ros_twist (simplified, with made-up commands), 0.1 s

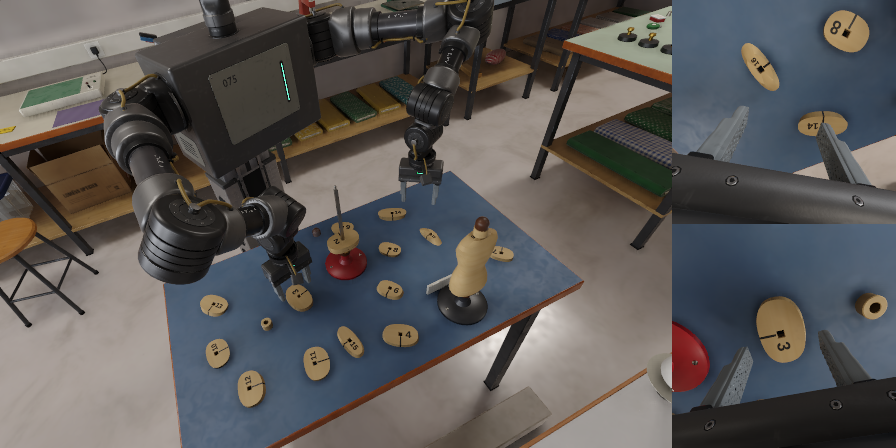R 348 -172 58, 0 0 -100, -9 -100 0, 71. L 431 241 122, 0 0 -100, -87 -50 0, 73. Base. Camera 861 -409 809, -56 44 -71, 70 71 -11

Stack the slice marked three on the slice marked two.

right_twist: {linear: {x: 0.007, y: 0.005, z: -0.042}, angular: {x: 0.03, y: -0.03, z: -0.01}}
right_gripper: {position: 0.071}
left_twist: {linear: {x: 0.000, y: 0.000, z: 0.000}, angular: {x: 0.00, y: 0.00, z: 0.00}}
left_gripper: {position: 0.073}
cmd_vel: {linear: {x: 0.000, y: 0.000}, angular: {z: 0.00}}
